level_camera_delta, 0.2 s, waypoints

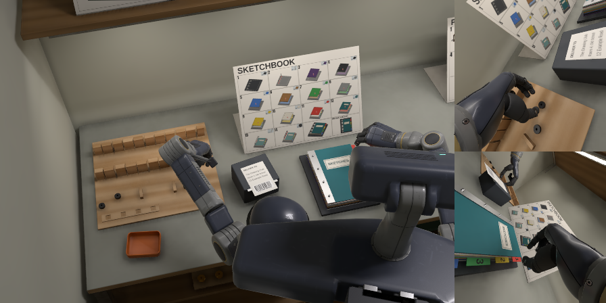R 376 1325 1095, -31 83 46, -86 -45 24, 9, tips 15 30 124, 15 64 126, 6 44 74, -10 40 66, -21 39 60. L -134 1355 1046, 0 100 0, -39 0 -92, 30, tips 15 -24 125, 24 -69 125, 6 -69 125, -10 -40 66, -21 -39 59. Base. Camera 1422, -3 77 63, 100 4 0

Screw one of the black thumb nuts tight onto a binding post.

R500500500t500500500i500500500m500500500r500500500l500500500 L500513499500500500499t500500500i500499500m500500500r500500499l500500500 B500500500
